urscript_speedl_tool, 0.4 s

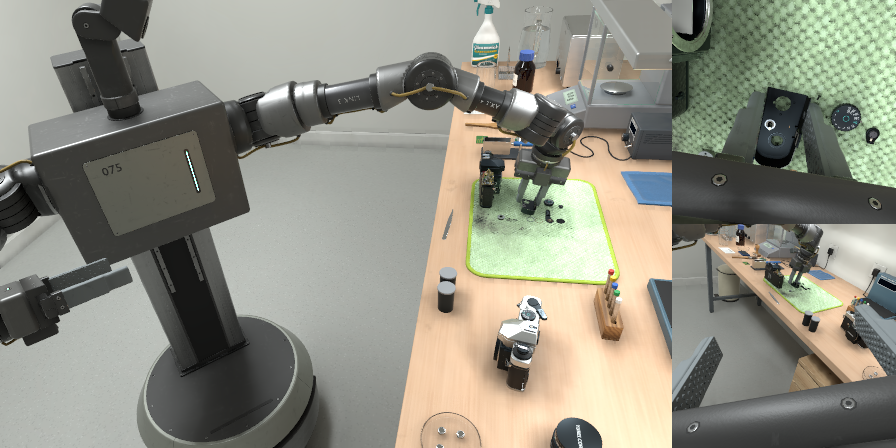R -332 387 467, 76 12 64, 63 -40 -67, 110. L 405 681 982, -11 98 17, 95 15 -27, 32. Camera 704, -6 59 81, 100 10 0

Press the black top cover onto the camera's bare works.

speedl(in_tool([-0.011, 0.013, 0.044, 0.00, -0.06, 0.05]), a=5) # right
rq_move(93) # right
speedl(in_tool([0.002, -0.004, -0.028, 0.00, 0.00, 0.00]), a=5) # left
rq_move(193) # left
